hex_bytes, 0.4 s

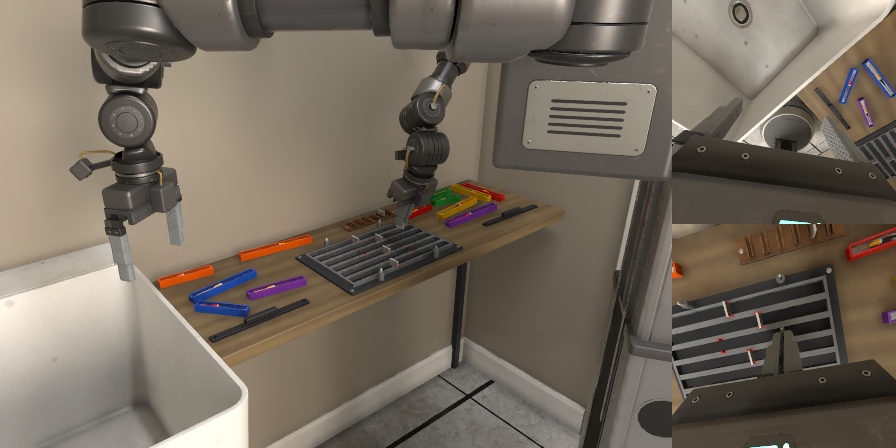R 148 536 1227, -21 93 29, 80 0 60, 3. L -281 372 739, 0 100 0, 33 0 94, 110. Base. Camera 597, -1 41 91, 100 2 0

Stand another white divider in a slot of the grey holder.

5A8733788800800800FFF800800800800800800000800800800
